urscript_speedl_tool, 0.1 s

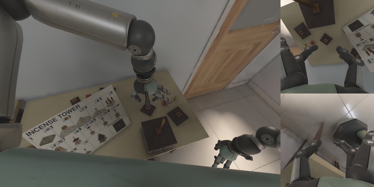R 436 735 97, -1 100 0, -36 0 -93, 30, tips 0 -25 145, 23 101 131, 0 23 146, -23 100 131. L 29 457 284, 8 100 1, -100 8 1, 51, tips 0 35 145, 23 -103 129, 0 -34 146, -23 -103 129. Base. Camera 739, 0 82 57, 100 0 0

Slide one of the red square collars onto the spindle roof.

speedl(in_tool([0.000, 0.000, 0.000, 0.00, 0.00, 0.00]), a=5) # right
rq_move(196) # right
set_thumb([0.000, 0.000, 0.000]) # right
set_index([0.000, 0.000, 0.000]) # right
set_middle([0.000, 0.000, 0.000]) # right
set_ring([0.000, 0.000, 0.000]) # right
speedl(in_tool([-0.202, 0.158, 0.093, -0.03, 0.03, 0.56]), a=5) # left
rq_move(153) # left
set_thumb([0.000, 0.000, 0.000]) # left
set_index([0.000, 0.000, 0.000]) # left
set_middle([0.000, 0.000, 0.000]) # left
set_ring([0.000, 0.000, 0.000]) # left
set_base([0.000, 0.000, 0.00])
